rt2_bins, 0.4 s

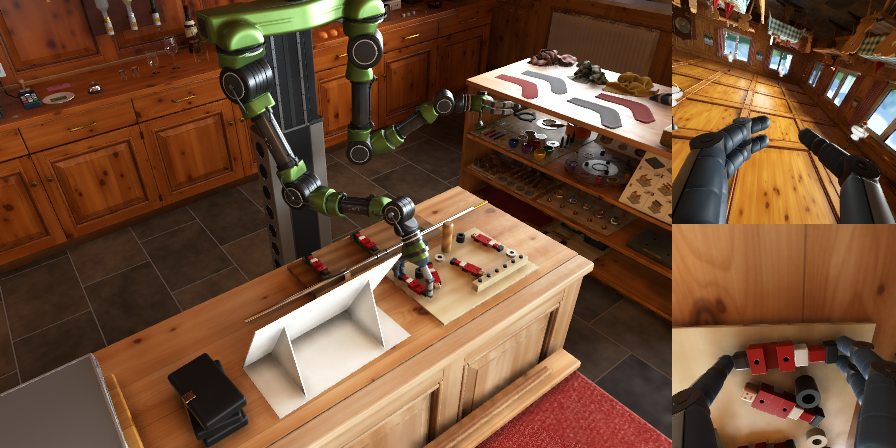R 619 -19 898, 0 0 -100, -100 -6 0, 111, tips 0 -64 146, 12 64 146, -12 64 147. L 456 544 1242, 97 19 13, -16 96 -21, 31, tips 0 25 146, 12 -24 147, -12 -24 147. Base. Camera 1492 -835 1967, -69 44 -58, 57 82 -6

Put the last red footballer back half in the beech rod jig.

0 115 141 149 131 126 128 60 128 128 128 128 128 128 128 128 128 128 128 128 128 128 128 191 128 128 128 128 128 128 128 128 128 128 128 128
